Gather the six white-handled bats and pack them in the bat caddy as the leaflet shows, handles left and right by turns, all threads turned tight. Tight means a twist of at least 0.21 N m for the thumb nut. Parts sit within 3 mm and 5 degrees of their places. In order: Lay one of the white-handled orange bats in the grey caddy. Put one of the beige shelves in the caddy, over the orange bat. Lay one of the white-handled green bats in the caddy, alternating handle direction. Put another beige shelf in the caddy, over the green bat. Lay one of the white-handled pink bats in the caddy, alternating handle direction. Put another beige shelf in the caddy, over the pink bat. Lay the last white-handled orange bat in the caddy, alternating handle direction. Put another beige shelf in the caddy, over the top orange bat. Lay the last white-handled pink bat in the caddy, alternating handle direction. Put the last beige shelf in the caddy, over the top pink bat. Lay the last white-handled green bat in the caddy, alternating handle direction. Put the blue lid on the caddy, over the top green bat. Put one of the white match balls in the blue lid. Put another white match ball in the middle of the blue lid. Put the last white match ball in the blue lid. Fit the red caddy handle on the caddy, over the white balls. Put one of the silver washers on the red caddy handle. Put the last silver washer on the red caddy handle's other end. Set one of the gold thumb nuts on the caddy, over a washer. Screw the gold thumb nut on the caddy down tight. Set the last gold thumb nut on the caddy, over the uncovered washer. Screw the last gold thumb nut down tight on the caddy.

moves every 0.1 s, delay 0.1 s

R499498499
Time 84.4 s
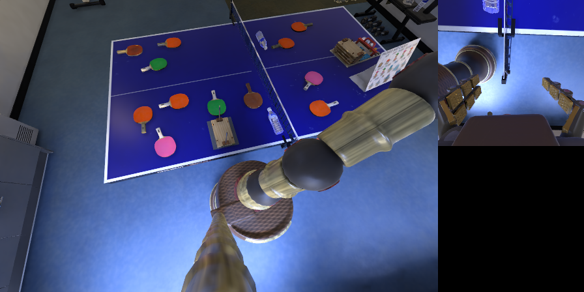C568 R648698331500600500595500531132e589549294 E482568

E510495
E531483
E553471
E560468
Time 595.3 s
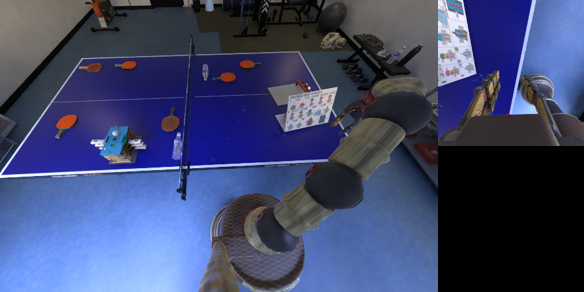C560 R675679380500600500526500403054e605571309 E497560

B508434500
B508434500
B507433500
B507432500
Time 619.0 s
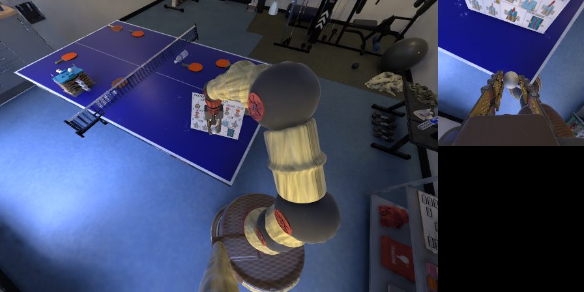C560 R493677376500600500600500504036e528547297 E497560

B489551441
B489549444
B490546447
B491544449
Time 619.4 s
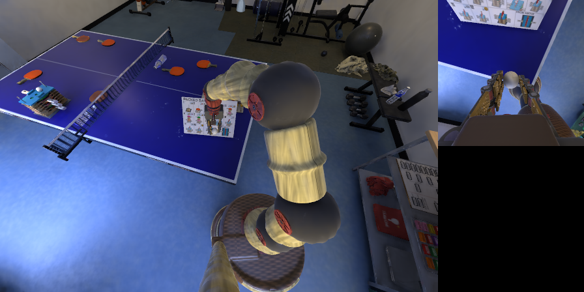C560 R494677376500600500600500504036e528547297 E497560

B491542452
B491539455
B491536459
B492533462
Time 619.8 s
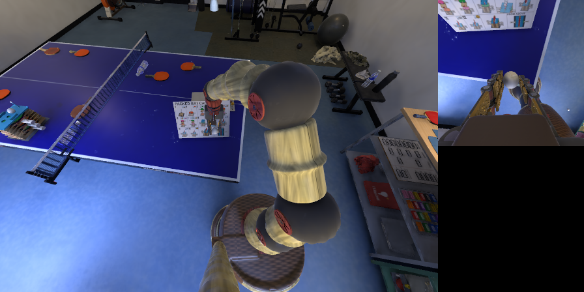C560 R494677376500600500600500504036e528546297 E497560

B493530466
B494526470
B495523473
B495519477
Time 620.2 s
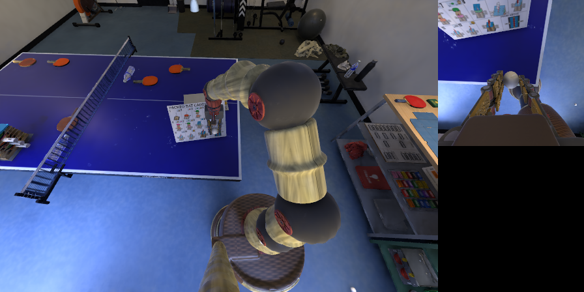C560 R494677376500600500600500504036e528546297 E497560

B496515482
B497512486
B498509490
B499505495
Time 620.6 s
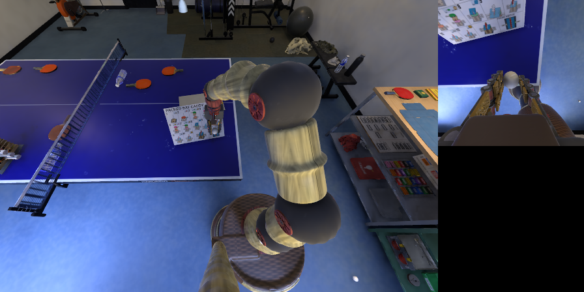C560 R494677376500600500600500504036e528546296 E497560

hold
B499502500
B499505500
B499509500
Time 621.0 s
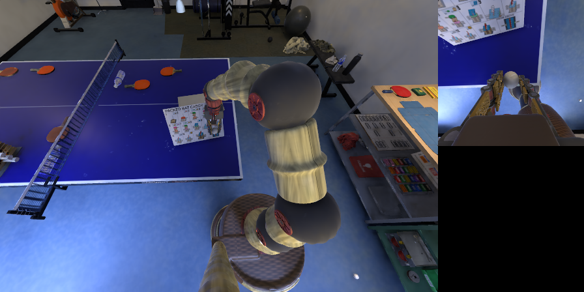C560 R494677375500600500600500504036e527546296 E497560

B499512500
B499515500
B498518500
B498521500
